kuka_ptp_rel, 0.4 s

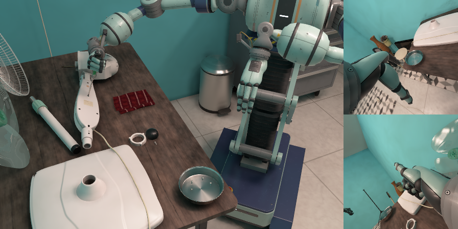R joints 14 81 -31 62 15 65 137, 504 -562 240, 31 94 -14, 92 -26 30, 0, tips 68 94 80, 22 39 60, 5 38 58, -12 34 51. L joints 92 14 -81 107 56 -98 87, 517 -41 253, 0 0 -100, -100 0 0, 96, tips 15 12 123, 21 -106 124, 4 -106 125, -13 -107 122. Torso joints 349. Camera 1496 97 982, -71 -29 -64, -38 93 0

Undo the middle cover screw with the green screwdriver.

R: PTP_REL {A1 2.79, A2 -1.12, A3 -0.86, A4 -2.15, A5 -3.50, A6 2.58, A7 2.16}
